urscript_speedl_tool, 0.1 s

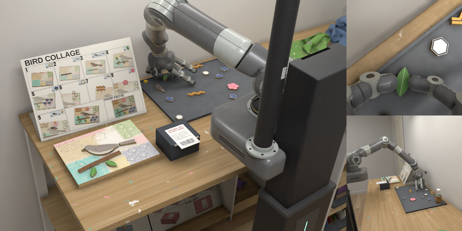R -2 1117 1775, 16 91 39, 98 -10 -18, 14, tips 0 -22 158, 30 120 161, 0 15 159, -30 121 161. Base. Camera 1136, 2 60 80, 100 -3 0

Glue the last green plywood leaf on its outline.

speedl(in_tool([0.036, 0.006, -0.090, 0.16, 0.04, -0.36]), a=5)
rq_move(255)
set_thumb([0.000, 0.000, 0.000])
set_index([0.000, -0.027, 0.019])
set_middle([0.000, 0.000, 0.000])
set_ring([0.000, -0.026, 0.018])
set_base([0.000, 0.000, 0.00])
